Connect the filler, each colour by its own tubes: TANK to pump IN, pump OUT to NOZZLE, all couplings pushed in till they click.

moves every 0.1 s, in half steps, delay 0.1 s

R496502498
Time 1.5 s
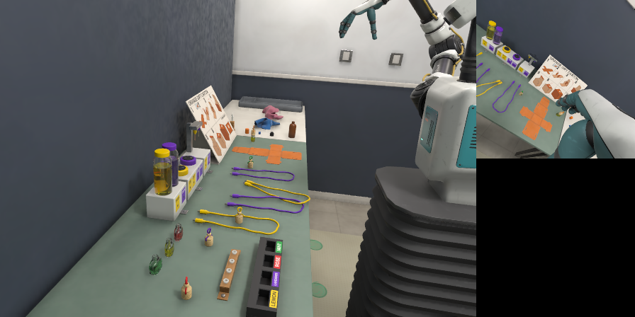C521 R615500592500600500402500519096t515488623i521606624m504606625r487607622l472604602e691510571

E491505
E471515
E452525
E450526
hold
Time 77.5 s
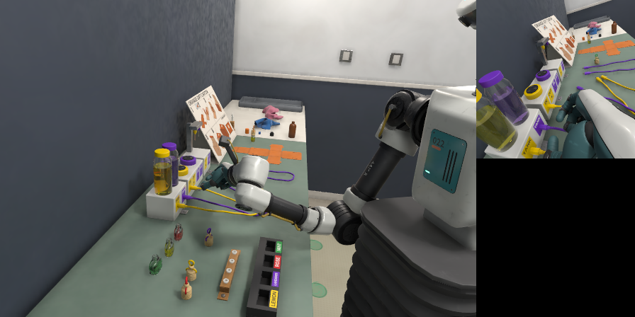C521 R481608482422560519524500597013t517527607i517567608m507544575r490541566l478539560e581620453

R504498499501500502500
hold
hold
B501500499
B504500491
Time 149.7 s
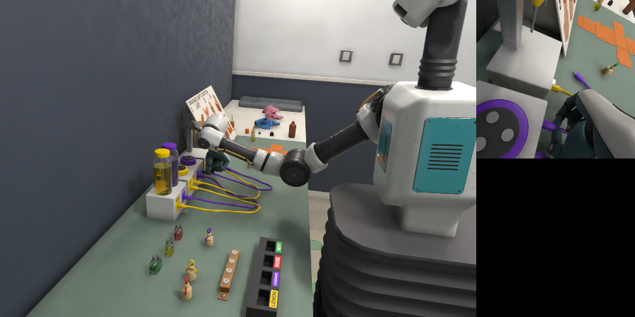C521 R480632547474595480538529588000t515539606i519556609m506545563r490543556l478542551e552599497

R479492498i503486491
R476494498t505512493
R477494497
hold
hold
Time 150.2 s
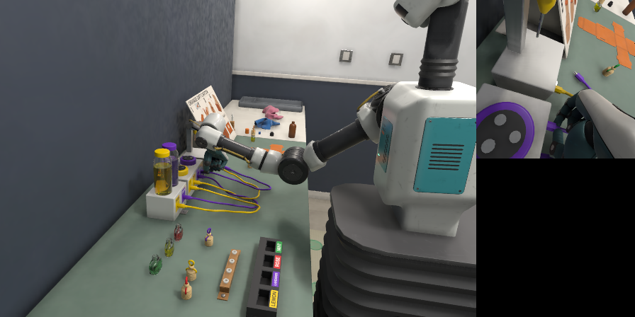C521 R479631547475595480539529588000t514540605i518556609m506545563r490543556l478542551e551598497

R489494497
R494496497
R500498497
R504500496
R504500496500498500500
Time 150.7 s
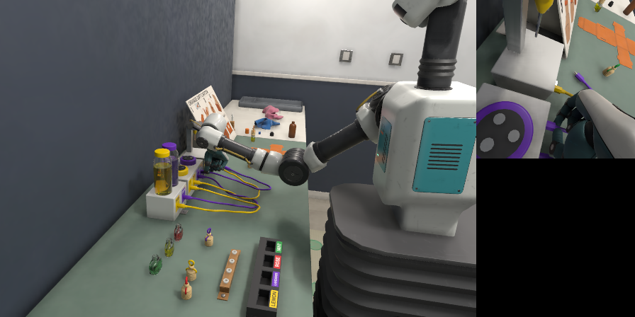C521 R479631547474594480538529588000t515540606i518556609m506545563r490543556l478542551e552599497

R506500497
hold
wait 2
Rt503507496i502491494m500500502r500499502l500499501
Rt502498500i500500497m500499507r500499504l501498505
Rt502492501i499506499m500500507r500497507l501497506
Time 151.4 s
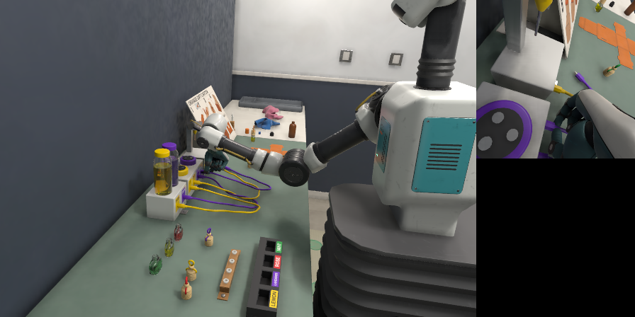C521 R479631547474594480537529588000t516540606i518556609m506545563r490543556l478542551e552599498

Rt502491501i499507499m500500504r500498507l501498506
R503500497t501492501i499507500m500500502
Rt500497500i500503500m500500502l500500503
Rm500500502r500500502
R501498499t500501500i500499500m500500502
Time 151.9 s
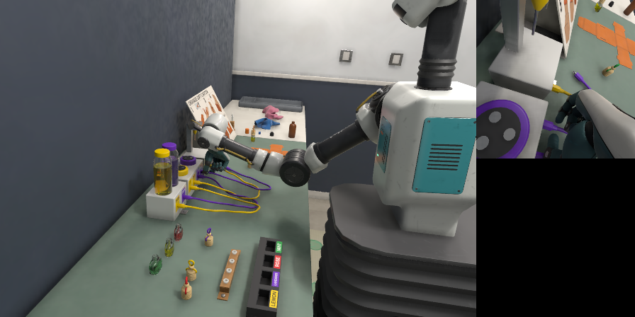C521 R480631547474594480538529588009t518530607i518564608m506544571r490540565l479539559e553600498

R507484502m500499503
R513470504501500501500
R515468504504498507500
R517472500508498514500t500499500i500501500
R518478496512498521500
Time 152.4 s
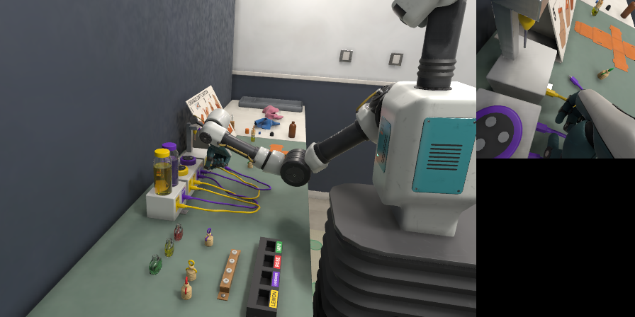C521 R482626548472594481536529589007t518531607i518563608m506543574r490540566l479539560e554601499

R518480493515496527500t500498500i500501500
R518482493517496529500
R518482493515496530500t500498500i500501500
R517484492515496530500
R517484492517496529500i500502500
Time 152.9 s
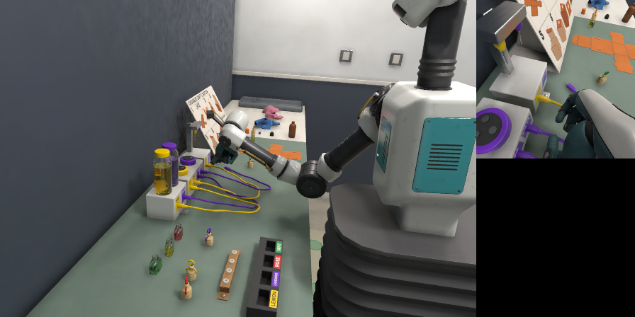C521 R485620547450586492527524593010t518529606i518565608m506543574r490540566l479539560e569611499

R517484495517496529500
R517484495515496527500t500499500
R514486495512496524500
R511490495510496519500
R506494494507498510500
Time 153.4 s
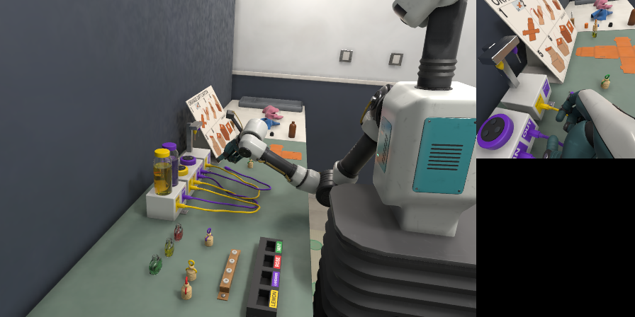C521 R489615546430572501518516597012t518527606i518567608m506543574r490540566l479539560e584617498

hold
R500502497
hold
hold
hold
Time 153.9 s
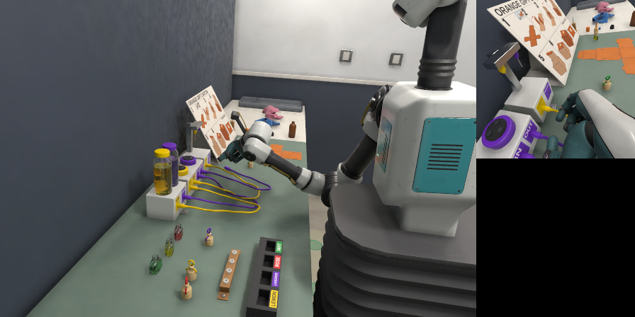C521 R490614546427569502517514598013t518527606i518567608m506543574r490540566l479539560e587618498

R508504509501510499500
R518508519503518497500
R525510526506526497500
R531512532507530496500
R532514536507532496500
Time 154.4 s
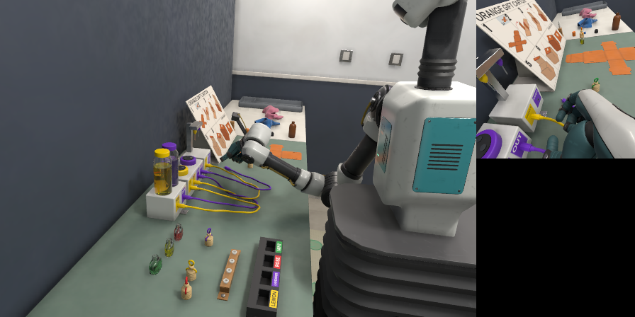C521 R494616551430570515531511594013t518527606i518567608m506543574r490540566l479539560e587618498

R532514536507534496500
R532514536507534496500
R532514536507534496500
R531514534507534496500
R528512532506530494500
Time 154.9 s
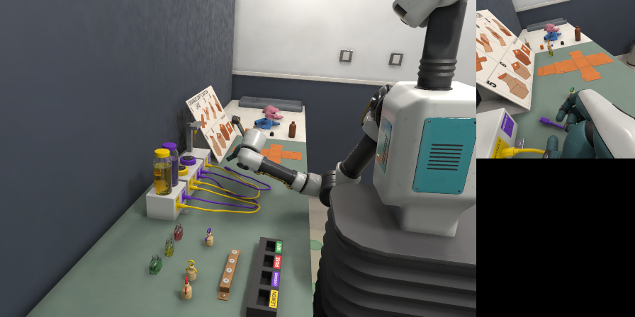C521 R503619562441570540559504581013t518527606i518567608m506543574r490540566l479539560e586618498

R522510526504524496500
R517508520503518497500
R510504510503510497500
hold
hold
